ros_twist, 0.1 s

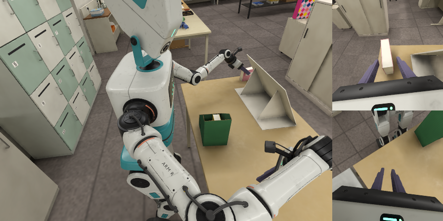R 445 -286 169, -25 17 -95, 53 85 1, 26. L 635 651 78, 70 25 -67, 34 -94 0, 65. Base. Camera 217 -593 776, -14 75 -65, 99 9 -11

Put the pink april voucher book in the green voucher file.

right_twist: {linear: {x: 0.000, y: 0.000, z: 0.000}, angular: {x: 0.00, y: 0.00, z: 0.00}}
right_gripper: {position: 0.026}
left_twist: {linear: {x: 0.000, y: 0.000, z: 0.000}, angular: {x: 0.00, y: 0.00, z: 0.00}}
left_gripper: {position: 0.025}
cmd_vel: {linear: {x: 0.000, y: 0.000}, angular: {z: 0.00}}
